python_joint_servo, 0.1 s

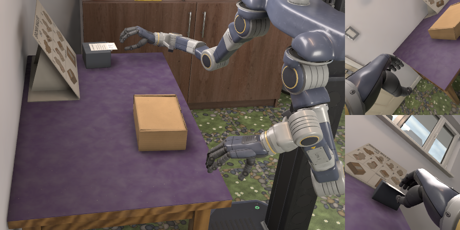R joints 74 46 -8 34 108 -76 -103, 476 -650 83, 88 7 -47, 47 4 88, 26, tips 15 26 125, 21 67 125, 4 67 126, -12 68 121, -27 70 109. L joints 104 37 -47 118 82 -99 -34, 339 373 154, 24 -11 -97, -88 41 -26, 67, tips 15 -6 124, 21 -88 125, 4 -87 126, -12 -88 122, -27 -90 109. Torso joints 498. Base. Camera 722 1267 876, -21 -83 -51, -98 21 7
right.servo_j([1.287, 0.802, -0.137, 0.593, 1.882, -1.328, -1.798])
right.gripper.move(0.026)
right.move_thumb(0.015, 0.026, 0.125)
right.move_index(0.021, 0.067, 0.125)
right.move_middle(0.004, 0.067, 0.126)
right.move_ring(-0.012, 0.068, 0.121)
right.move_little(-0.027, 0.070, 0.109)
left.servo_j([1.810, 0.649, -0.814, 2.067, 1.438, -1.728, -0.589])
left.gripper.move(0.067)
left.move_thumb(0.015, -0.006, 0.124)
left.move_index(0.021, -0.088, 0.125)
left.move_middle(0.004, -0.087, 0.126)
left.move_ring(-0.012, -0.088, 0.122)
left.move_little(-0.027, -0.090, 0.109)
torso.move(0.498)
base.move(0.000, 0.000, 0.000)

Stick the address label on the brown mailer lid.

right.servo_j([1.234, 0.836, -0.121, 0.521, 1.893, -1.300, -1.843])
right.move_index(0.021, 0.067, 0.126)
right.move_middle(0.004, 0.067, 0.125)
left.servo_j([1.808, 0.649, -0.814, 2.066, 1.437, -1.727, -0.589])
left.move_middle(0.004, -0.088, 0.126)
